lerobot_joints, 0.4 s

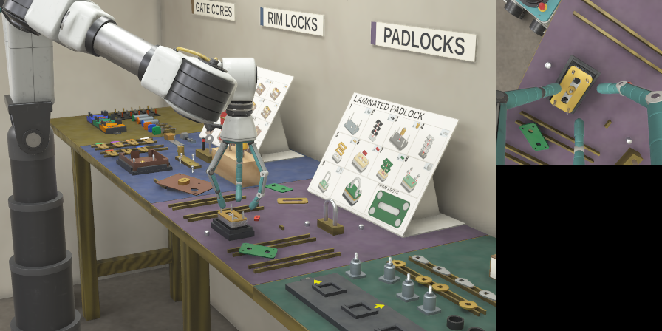R joints 58 49 -83 124 65 -89 67, 436 -161 70, -3 -1 -100, 99 14 -3, 61, tips 0 -37 199, 32 18 199, -32 18 199. Torso joints 497. Base. Camera -130 -1791 628, 33 91 -26, 94 -34 -1
{"j1.pos": 58.2, "j2.pos": 48.9, "j3.pos": -82.9, "j4.pos": 124.3, "j5.pos": 64.6, "j6.pos": -88.5, "j7.pos": 66.7, "grip.pos": 35, "thumb_x.pos": 0.0, "thumb_y.pos": -37.2, "thumb_z.pos": 199.2, "index_x.pos": 31.8, "index_y.pos": 18.2, "index_z.pos": 199.1, "middle_x.pos": -32.2, "middle_y.pos": 18.4, "middle_z.pos": 199.1, "t1.pos": 497.3, "forward.pos": 0.0, "left.pos": 0.0, "turn_left.pos": 0.0}

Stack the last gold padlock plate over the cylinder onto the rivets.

{"j1.pos": 64.2, "j2.pos": 36.8, "j3.pos": -85.5, "j4.pos": 110.0, "j5.pos": 67.6, "j6.pos": -87.6, "j7.pos": 42.9, "grip.pos": 35, "thumb_x.pos": 0.0, "thumb_y.pos": -37.2, "thumb_z.pos": 199.1, "index_x.pos": 32.2, "index_y.pos": 18.3, "index_z.pos": 199.1, "middle_x.pos": -32.6, "middle_y.pos": 18.5, "middle_z.pos": 199.2, "t1.pos": 497.0, "forward.pos": -0.1, "left.pos": 0.0, "turn_left.pos": 0.0}
